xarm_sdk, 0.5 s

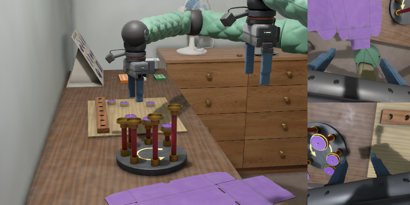R 794 -109 166, 1 0 -100, 34 -94 0, 56. L 517 292 325, 0 0 -100, 0 -100 0, 110. Base. Camera 843 1270 548, -8 -96 -28, -100 8 0
right.set_servo_cartesian([794.3, -109.0, 165.6, 180.0, -0.4, 20.0])
right.set_gripper_position(435)
left.set_servo_cartesian([517.2, 292.2, 324.6, -179.9, 0.1, 0.1])
left.set_gripper_position(850)
base.move(0.0, 0.0, 0.0)

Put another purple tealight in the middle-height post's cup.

right.set_servo_cartesian([771.1, -228.2, 144.2, 180.0, 0.0, 15.3])
left.set_servo_cartesian([517.4, 293.0, 324.3, -180.0, 0.1, 0.1])
